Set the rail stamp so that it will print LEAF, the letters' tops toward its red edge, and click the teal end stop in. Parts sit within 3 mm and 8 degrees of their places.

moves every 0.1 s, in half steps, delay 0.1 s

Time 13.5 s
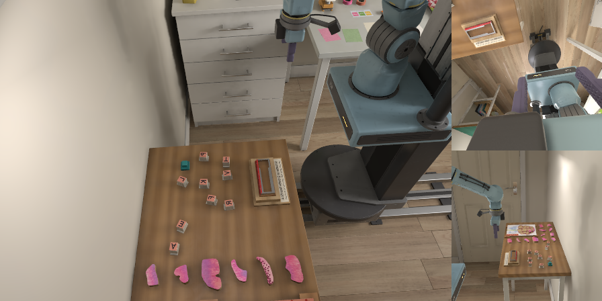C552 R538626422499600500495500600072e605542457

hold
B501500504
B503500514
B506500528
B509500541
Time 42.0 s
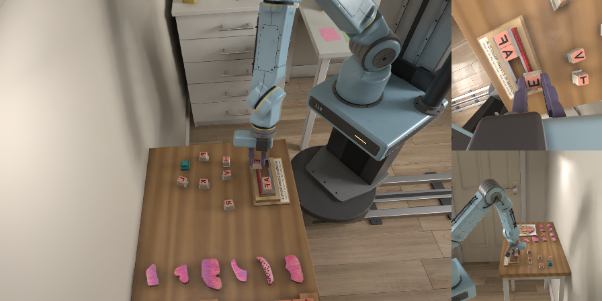C552 R521686383496594466400499507021e539568440

R514504514501488498500
R503502503500496500500
hold
hold
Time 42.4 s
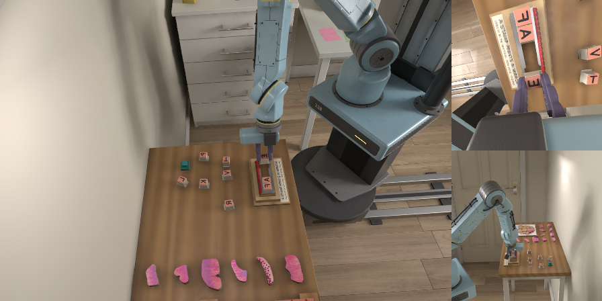C552 R525686387502594466400500494021e537569445

hold
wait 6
R499502502
R501504503
R501508503
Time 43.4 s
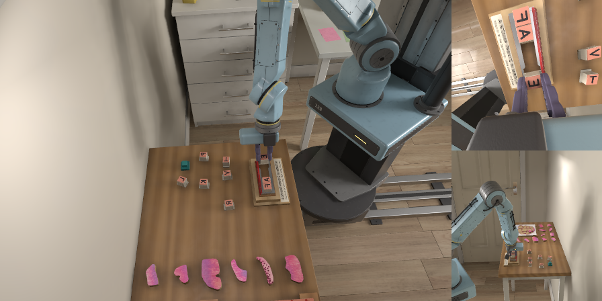C552 R525686387502594466400500495021e537569445

R501510503
R502512501
R502512501
R500512500
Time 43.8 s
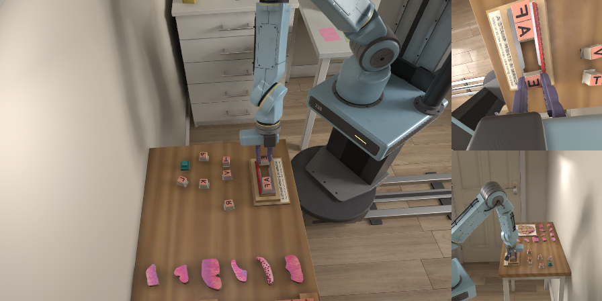C552 R525689387502594466400500494021e536570444

R500510500
R500510500
R500506500
hold
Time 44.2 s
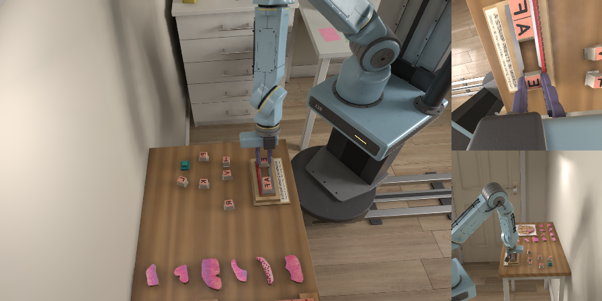C552 R525691387502594466400500495021e535571443

hold
R501500490
R501500479
R501500462
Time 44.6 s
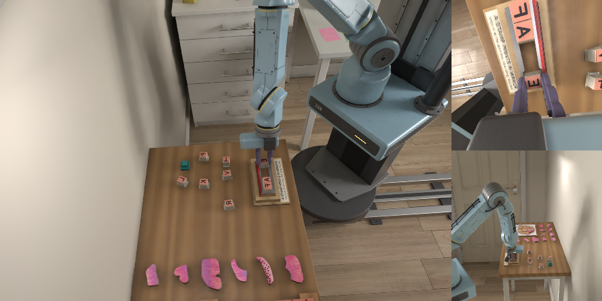C552 R525691386502594466400500495021e535571442

R502500452
R502502458
R502500471
R502500484
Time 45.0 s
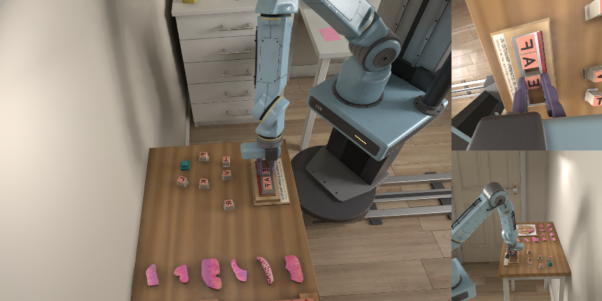C552 R526691377502594466400500494021e535572435

R501500492
hold
hold
R500500500500500500510
hold
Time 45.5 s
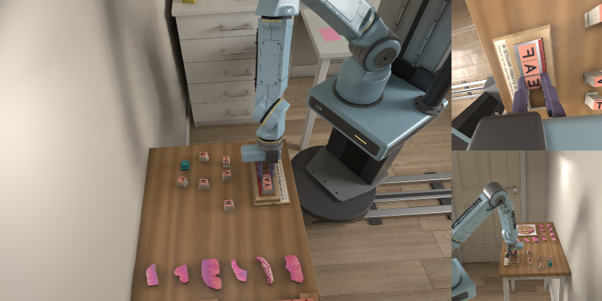C552 R526691375502594466400500495021e536573433

hold
hold
hold
hold
R502488501
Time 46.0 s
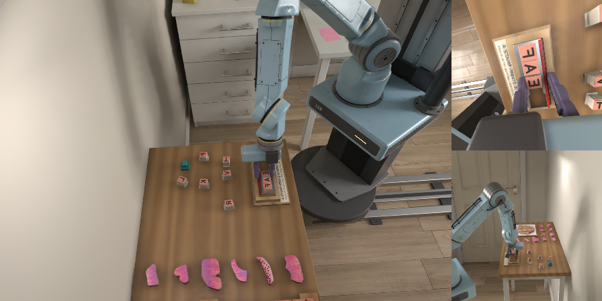C552 R526691375502594466400500495031e536573433

R502476501
R491470501503502499500
R475474499504504499500
R453484500506508500500
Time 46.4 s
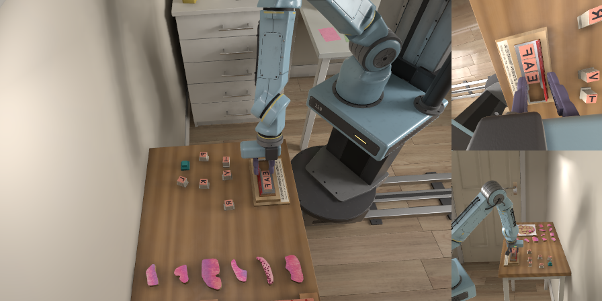C552 R524686375502594467400500496031e537570436

R432496501511514500500
R406502501515520499500
R389502501518522498500
R379502501520524499500
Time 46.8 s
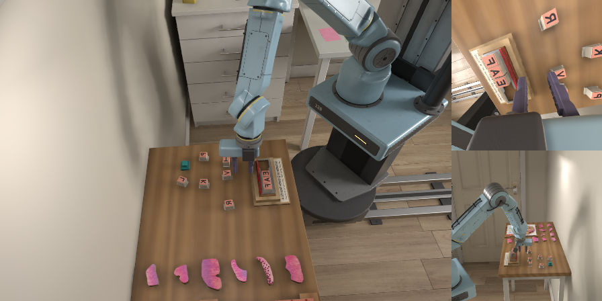C552 R507685375499597476400500508031e535573435

R374502502520526497500
R383500501520524497500
R386502504518524496500e465564468
R402506501516520497500e464568470
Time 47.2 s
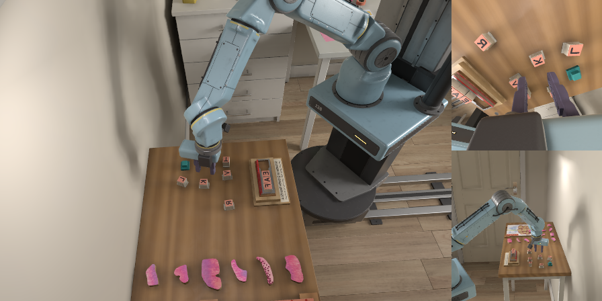C552 R478685376499600493404501528031e526588427

R421512501511516498500
R445518499509512499500
R468524501507506498500
R485520501
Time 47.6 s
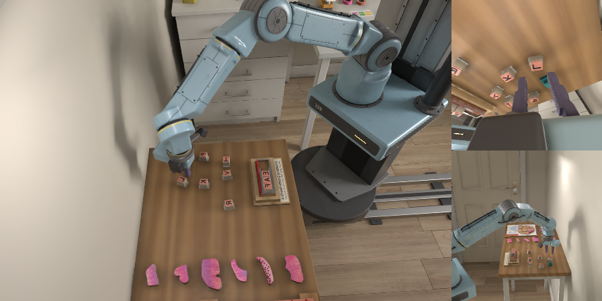C552 R466688376500600499407500537031e521597423

R494514498500502500500
hold
R500502500
hold
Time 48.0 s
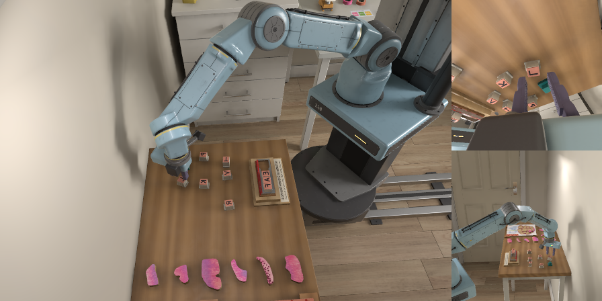C552 R464690376500600500407500538031e520601421

hold
hold
R502512501
R504522501499498502500
R504530501
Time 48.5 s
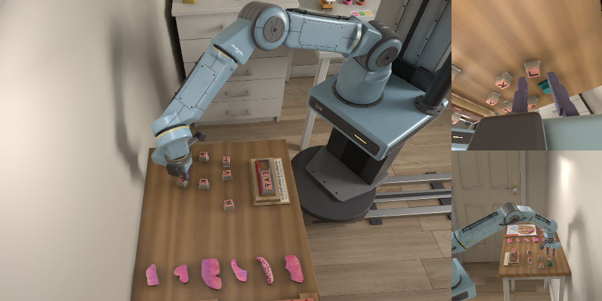C552 R465692376500600500407500538031e520602421

R502530501
R500526500
R498516499
hold
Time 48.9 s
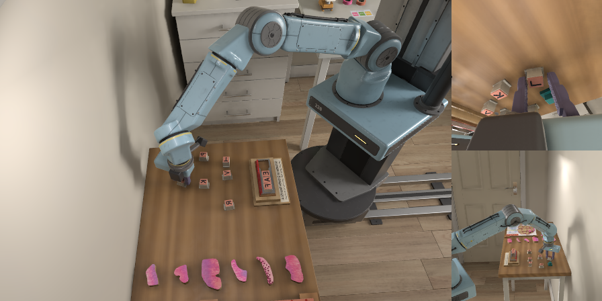C552 R465698376500600500407500537031e519604421

R497504501
R497502501500500500469
hold
hold
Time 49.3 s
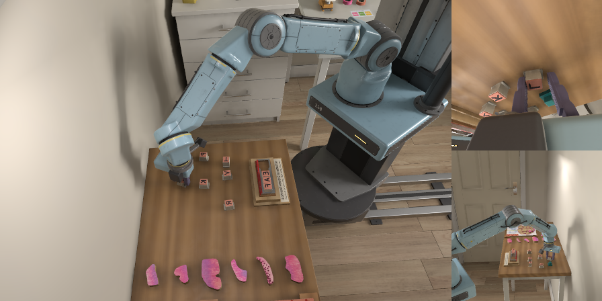C552 R464698376500600500407500537028e518605421

hold
hold
hold
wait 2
R504484501
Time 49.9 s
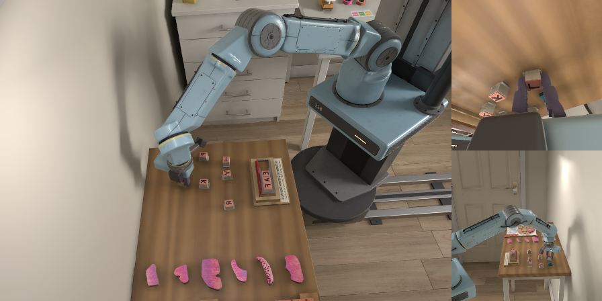C552 R464699376500600500407500537021e518605421

R510466501500498500500
R524450504500494500500
R544448507500492500500
R570462512500486500500
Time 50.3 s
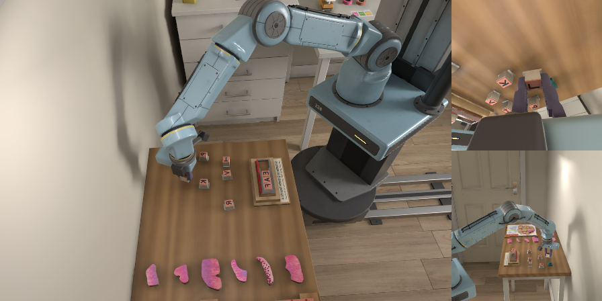C552 R468691377499600500406499534021e520599422

R592484516501480498500
R608498519501478498500
R615500522500476500500
R622498522500474500500
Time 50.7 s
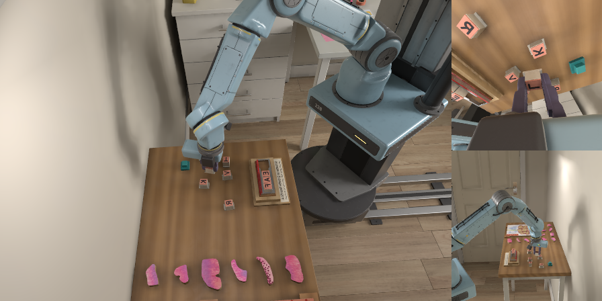C552 R492687381499600500402499518021e531580427

R622498520500474500500
R614500520501476498500
R600500519501480498500
R574500514500484500500
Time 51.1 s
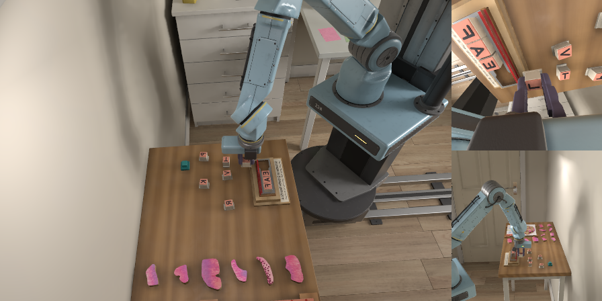C552 R515687385500600500400500502021e539572427

R555500511500488500500
R532500505
R514502503501498498500
hold
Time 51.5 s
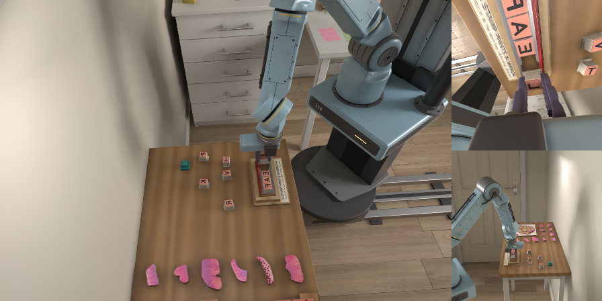C552 R525687388499600500400499495021e544567426

R500500500
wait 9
R500502500
R501506496502500501500
R501510496
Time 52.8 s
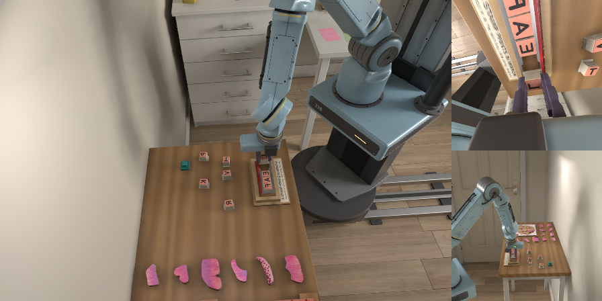C552 R525688388500600500400500494021e544567426

R501510498
R500510500
R500512500
R500512500
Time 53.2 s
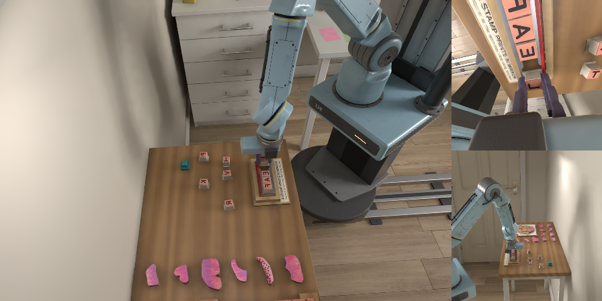C552 R525690387500600501400500494021e544568424

R500510500
R500506500
hold
hold
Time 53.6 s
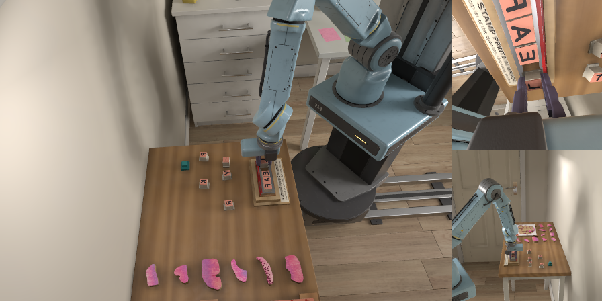C552 R525692387500600501400500494021e543570423

R500502494
R500502487
R501502479
R501502473e497508490
R500502477e496508492
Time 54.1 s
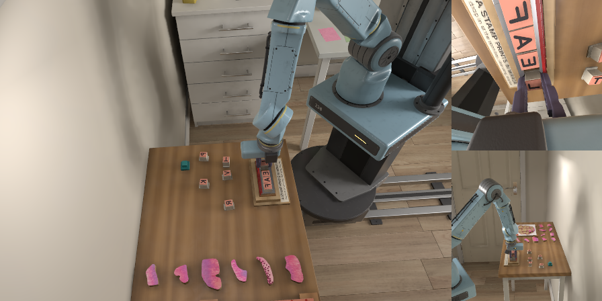C552 R525692385500600500400500494021e543570422

R500502483e498506493
R501502490e500504494
R500502494e499502496
R499502496e499502497
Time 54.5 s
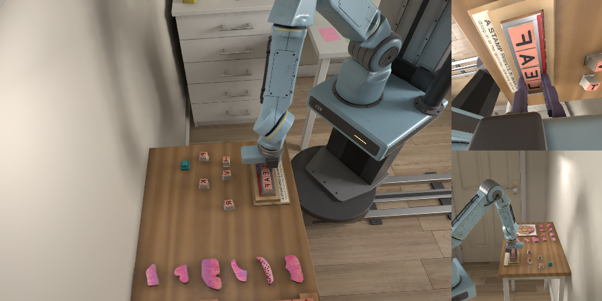C552 R525692381500600501400500494021e543572420

Re499500497
hold
hold
R500500500
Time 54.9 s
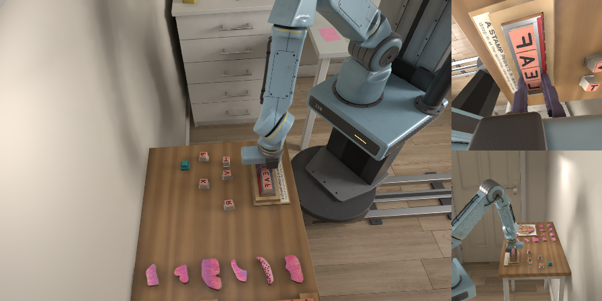C552 R525692380500600501400500494021e542572420

hold
hold
hold
R500500500500500500510
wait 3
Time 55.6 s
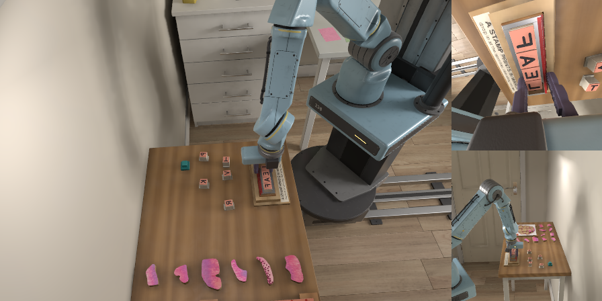C552 R525692380500600501400500494031e542571420

hold
hold
R501488498
R501476498500502500500
R493470502499508502500
